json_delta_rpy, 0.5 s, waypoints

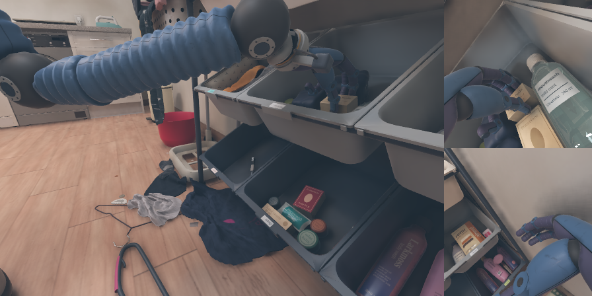R 871 -23 564, 17 91 -37, 97 -22 -10, 116, tips 15 -27 139, 23 111 142, 6 111 142, -11 111 137. L 926 513 447, 30 36 -88, -62 -62 -47, 35, tips 19 -53 142, 23 -103 142, 4 -102 143, -9 -23 72. Camera 835 40 537, -28 88 -38, 96 29 -2

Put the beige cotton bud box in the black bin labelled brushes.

{"right": {"position": {"x": 0.0, "y": 0.7, "z": 0.0}, "rotation": {"roll": 0.0, "pitch": -0.1, "yaw": 0.0}}, "left": {"position": {"x": -9.9, "y": -9.1, "z": 21.9}, "rotation": {"roll": -0.1, "pitch": 0.0, "yaw": 0.0}, "grip": 0.18, "thumb": {"thumb_x": 1.7, "thumb_y": -15.3, "thumb_z": -4.7}, "index": {"index_x": 1.4, "index_y": 7.9, "index_z": 0.9}, "middle": {"middle_x": -1.2, "middle_y": 7.1, "middle_z": 0.0}, "ring": {"ring_x": 0.0, "ring_y": -0.1, "ring_z": 0.0}}}
